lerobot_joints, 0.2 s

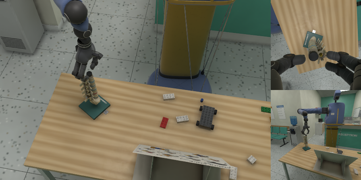R joints 93 83 -104 125 -78 -12 155, 535 -544 305, 10 -5 -99, 90 -41 11, 49, tips 0 -37 159, 15 35 161, -15 35 161. Torso joints 859. Base. Camera 1376 -249 1415, -56 -5 -83, -6 100 -1
{"j1.pos": 92.6, "j2.pos": 82.9, "j3.pos": -104.1, "j4.pos": 124.6, "j5.pos": -77.9, "j6.pos": -12.3, "j7.pos": 155.2, "grip.pos": 32, "thumb_x.pos": 0.0, "thumb_y.pos": -36.8, "thumb_z.pos": 159.4, "index_x.pos": 15.2, "index_y.pos": 34.9, "index_z.pos": 160.7, "middle_x.pos": -15.2, "middle_y.pos": 34.7, "middle_z.pos": 160.6, "t1.pos": 859.0, "forward.pos": 0.0, "left.pos": 0.0, "turn_left.pos": 0.0}

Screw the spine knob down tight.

{"j1.pos": 92.4, "j2.pos": 82.8, "j3.pos": -103.8, "j4.pos": 124.8, "j5.pos": -77.0, "j6.pos": -15.0, "j7.pos": 155.4, "grip.pos": 32, "thumb_x.pos": 0.0, "thumb_y.pos": -36.5, "thumb_z.pos": 159.4, "index_x.pos": 15.2, "index_y.pos": 35.1, "index_z.pos": 160.6, "middle_x.pos": -15.2, "middle_y.pos": 34.8, "middle_z.pos": 160.5, "t1.pos": 858.9, "forward.pos": 0.0, "left.pos": 0.0, "turn_left.pos": 0.0}
